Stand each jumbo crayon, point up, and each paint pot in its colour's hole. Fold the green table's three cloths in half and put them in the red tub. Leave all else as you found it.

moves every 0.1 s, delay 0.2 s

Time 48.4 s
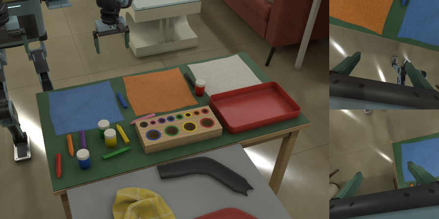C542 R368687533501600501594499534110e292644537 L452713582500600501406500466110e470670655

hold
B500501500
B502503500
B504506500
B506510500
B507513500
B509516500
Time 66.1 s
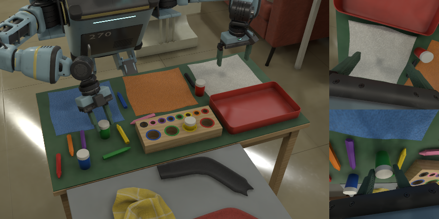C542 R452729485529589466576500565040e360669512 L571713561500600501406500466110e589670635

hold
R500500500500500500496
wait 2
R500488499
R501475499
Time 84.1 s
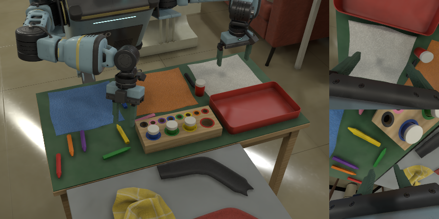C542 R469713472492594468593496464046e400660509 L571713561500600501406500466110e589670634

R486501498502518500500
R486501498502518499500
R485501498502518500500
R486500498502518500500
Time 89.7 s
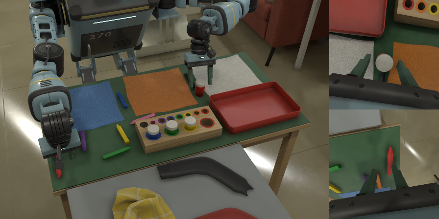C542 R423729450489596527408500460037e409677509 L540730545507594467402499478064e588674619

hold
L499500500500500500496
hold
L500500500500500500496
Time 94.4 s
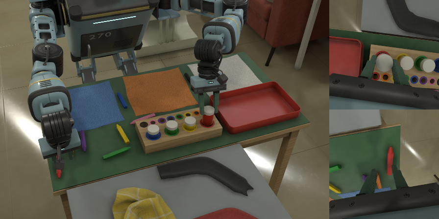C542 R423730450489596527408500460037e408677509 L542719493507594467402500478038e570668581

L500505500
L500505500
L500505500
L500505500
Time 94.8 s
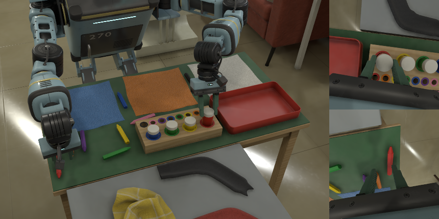C542 R423730450489596527408500460037e408677509 L542721493507594467402500478038e570669581

L500505500
L500505500
L500505500
L500505500
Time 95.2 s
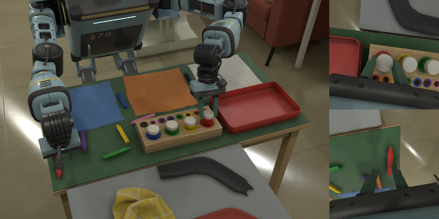C542 R423730450489596527408500460037e408677509 L542723493507594467402500478038e570670580

L500504500
L500504500
L500505500
L500506500
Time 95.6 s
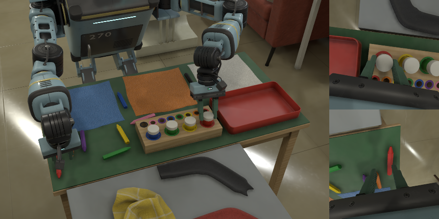C542 R423730450489596527408500460037e408677509 L542725493507594467402500478038e570671580

L500505501
L500504501
L500500500500500500500
hold
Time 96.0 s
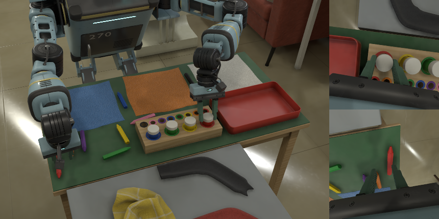C542 R423730450489596527408500460037e408677509 L542727493507594466402500478038e570672580

hold
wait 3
L500500500500500500514
hold
hold
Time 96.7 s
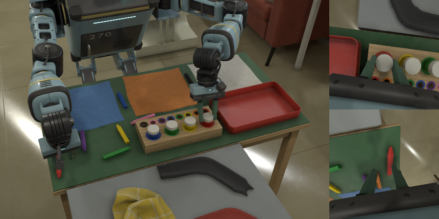C542 R423730450489596527408500460037e408677509 L542727493507594466402500478038e570672581

hold
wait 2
L500489502
L500477504501501500500
L500471508501506500500
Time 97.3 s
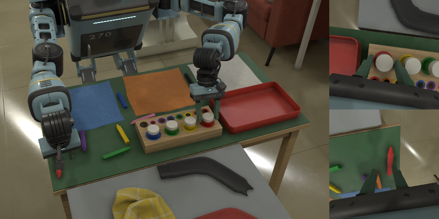C542 R423730450489596527408500460037e408677509 L542726493507594466402500478052e570672581

L500473512501512500500
L501482515500516500500
L502491516500518500497
L502497516500518500500e510499516
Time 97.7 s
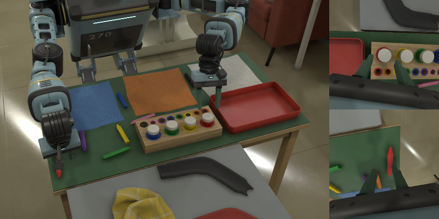C542 R423730450489596527408501460037e408677509 L542715497503594466400500490052e572668583

L502499515501518500500
L502499515501518500500
L502500516500518500500
L503500516500518500500
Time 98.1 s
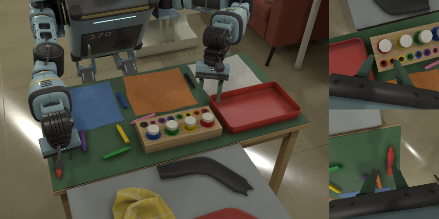C542 R423730450489596527408501460037e409677509 L543713504494594467402500518049e577668590

L503499516500518500500
L502500517501518499500
L502500517501518499497
L502500516500518500500
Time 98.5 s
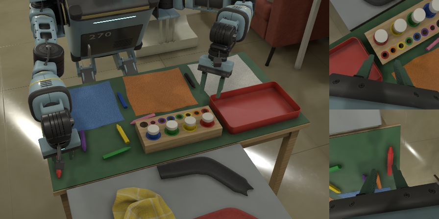C542 R423730450489596527408500460037e409677509 L544713511486594470410500544049e581670597

L502500516500518500500e505499511
L503500517501518500500
L503499517501518500500
L502500516500518500500
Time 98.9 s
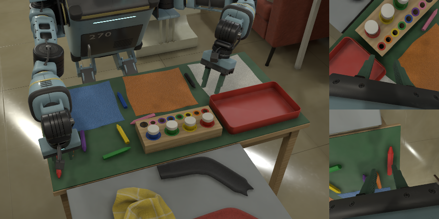C542 R423730450489596527408500460037e409677509 L545713518479595476426500567046e583671602

L502500516500518500500
L502499517501518500500
L502500517501518499497
L501501516500518499500
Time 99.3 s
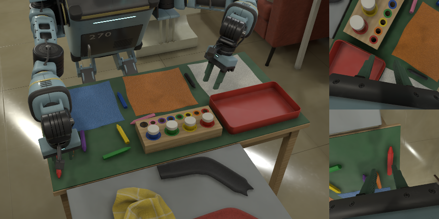C542 R423730450489596527408500460037e409677509 L546713525473595483447500585046e585672606

L501501516500518500500
L501500516500518501500e502499507
L500501516500518500500
L500501516500518500500
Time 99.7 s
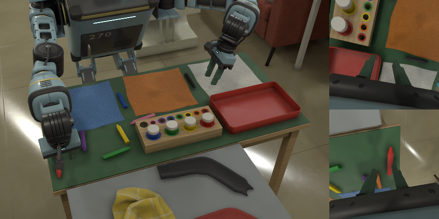C542 R423730450489596527408500460037e409677509 L546713533470595491472500596043e586673609

L500502516501518500500
L500501515501518500500
L500501515500518500497
L499502516500518501500
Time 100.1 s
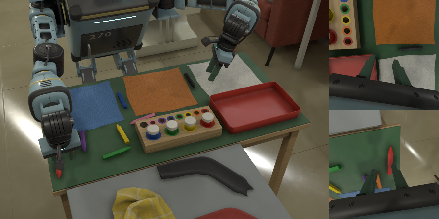C542 R423730450489596527408500460037e409677509 L546713540468595501499499600043e587673611

L499502516500518501500
L500501515500518500500e501498504
L500501515500518500500
L500501516500518500500
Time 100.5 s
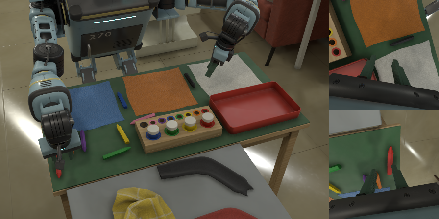C542 R423730450489596527408500460037e409677509 L546714547469594509527499596040e587675613

L500502516501518501500
L501502515501518501500
L500502515500518500500
L500501515500517500500
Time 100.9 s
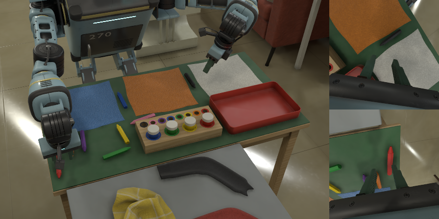C542 R423730450489596527408500460037e409677509 L546715553472594518552499585040e587674615

L501501516500518500497
L501502515500518500500
L500502515500518500500e501498504
L500501515500518501500e501497505
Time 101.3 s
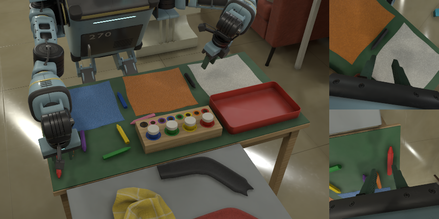C542 R423730450489596527408500460037e409677509 L547715560477594525573500568037e588675616

L501501515500517501500
L501502513500516500500
L501501511501513500500
L501501508501510500500
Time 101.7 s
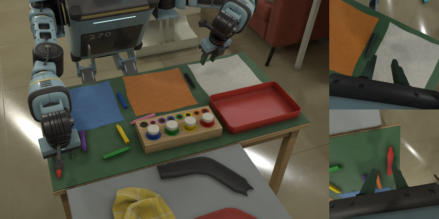C542 R423730450489596527408500460037e409677509 L547716567484594530589501546037e588675618

L500501505500507500500
L500500503500504500500
hold
hold
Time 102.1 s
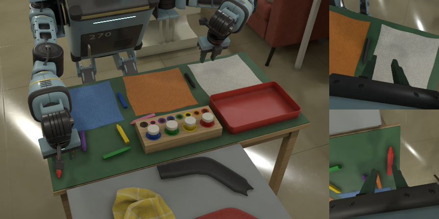C542 R423730450489596527408500460037e409677509 L547716570488594532594500533037e588675619

R498504498499504500500e486500497
R495509496497507499497e474501493
R493511494496509499500e476502495
R494510494496509499500
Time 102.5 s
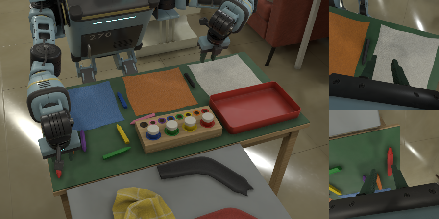C542 R422731449489596526407500464037e407677509 L547716570488594533594500533037e588676619

R494512495497509499500
R495509494497508499500
R497506497498505499500
R499502499
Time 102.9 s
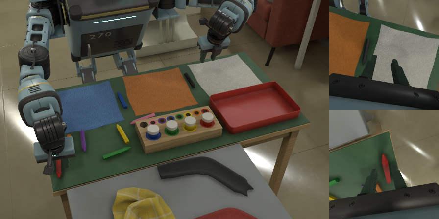C542 R420736447494597522403500477034e398678507 L547716570488594533594500533037e588675619

hold
hold
hold
R500503500500499500500
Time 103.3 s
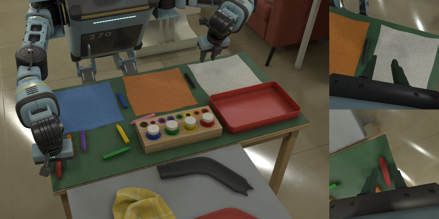C542 R419736446496598521402500480034e396679507 L547716570488594533594500533037e588675619

R500505500
R501506500
R501505500
R500504500
R499503500
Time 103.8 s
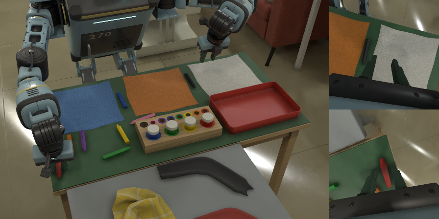C542 R419738446495598521402500479034e396680507 L547716570488594533594500533037e588675619

R499502500
R500502499
R500503499
R500500500
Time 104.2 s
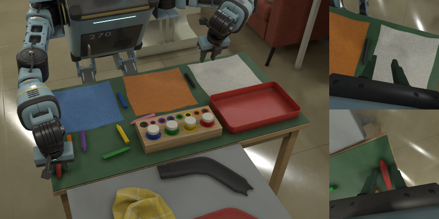C542 R419740446495598521402500479034e396681507 L547716570488594533594500533037e588675619

hold
hold
hold
hold
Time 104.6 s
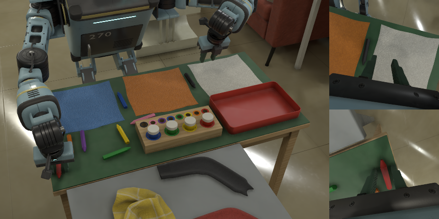C542 R419740446495598521402500479034e396681507 L547716570488594533594500533037e588675619

hold
R500500500500500500495
hold
R500500500500500500495
hold
R500500500500500500495
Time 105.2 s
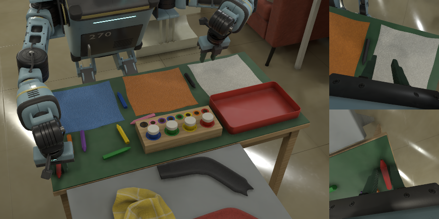C542 R419740446495598521402500479029e396681507 L547716570488594533594500533037e588675619

hold
R500500500500500500495
hold
R500500500500500500495
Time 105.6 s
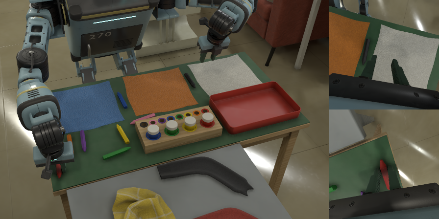C542 R419740446495598521402500479019e396681507 L547716570488594533594500533037e588675619

hold
R500500500500500500495
hold
R500500500500500500504
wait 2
R500488500
R500475501
R502464503499499499500
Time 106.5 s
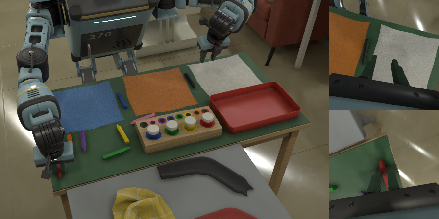C542 R419739446495598521402500479015e396681507 L547716570488594533594500533037e588675619

R505461505499499498500
R515469508496497496500
R526481513493494493500
R533489516492493490500
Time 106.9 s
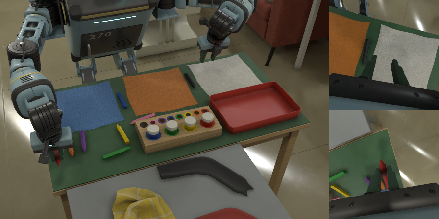C542 R421724448497598519403502477015e391673507 L547716570488594533594500533037e588675619

R537494517491492489500
R539496517490491489500
R540496518490491488500
R539495518490492488500
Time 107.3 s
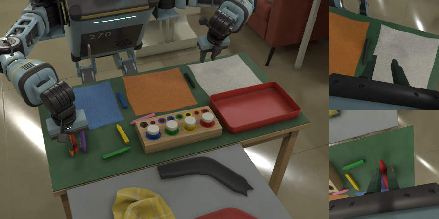C542 R436720455509599506407511465015e379670507 L547716570488594533594500533037e588675619

R539495518490492489500
R539495518490491489500
R539496518490491489500e499500500
R539495519490492489500
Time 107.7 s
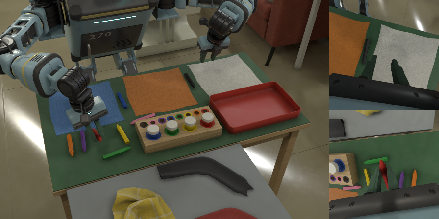C542 R453717462526596492415519452015e375671508 L547716570488594533594500533037e588675619

R539494519490492488500
R540495519490491488500
R539495518490491489500
R539494519490491489500
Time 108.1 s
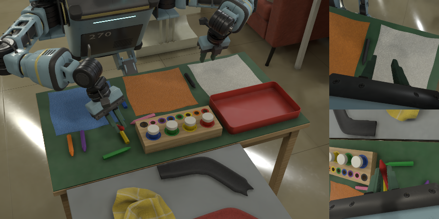C542 R470715470543588482425524438015e375672508 L547716570488594533594500533037e588675619

R539493519490492489500
R538493519490492489500
R538494520490491489500e513505499
R539494520490491489500e515506499
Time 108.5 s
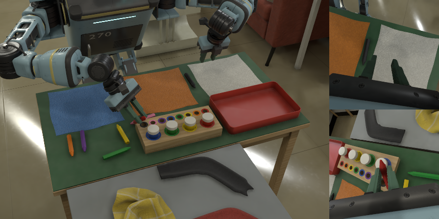C542 R487712478559577476438524425015e379675507 L547716570488594533594500533037e588675619

R539493520490492489500e518508499
R539493520490492488500e519511500
R538492520490491488500e520512501
R537492520490491489500e521515502
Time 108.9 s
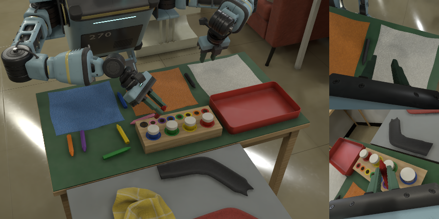C542 R505710487574562474452521415015e386678507 L547716570488594533594500533037e588675619

R538494521489492489500e523518503
R538493521489492489500e525517504
R537493521490492489500e525518505
R537493521490492489500e526520507
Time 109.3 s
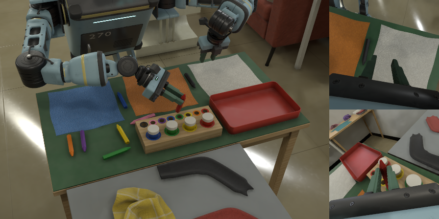C542 R521707496586545476467513407015e396684507 L547716570488594533594500533037e588675619

R537494521490491488500e527521509
R530503517492493491500
R520515512494495494500
R510519506497498496500e508529510
